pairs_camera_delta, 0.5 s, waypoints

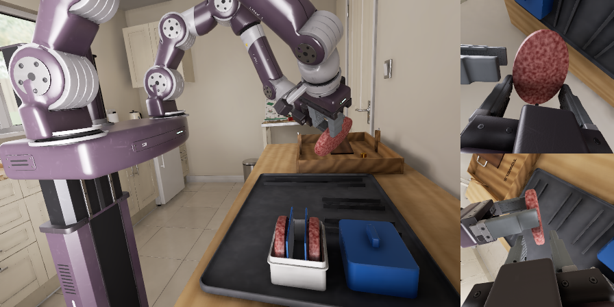R 222 -66 569, 37 53 76, 54 54 -64, 41. L 271 -67 625, 59 59 -55, 39 38 84, 79. Base. Camera 330, -10 -97 -22

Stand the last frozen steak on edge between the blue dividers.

R: position x=+8 y=+10 z=+16 rotation rx=+0.0 ry=+0.1 rz=-0.1 | L: position x=+0 y=+0 z=+0 rotation rx=+0.0 ry=+0.4 rz=+0.1 grip=-10 | base forward=+0 left=+0 turn_left=+0.0
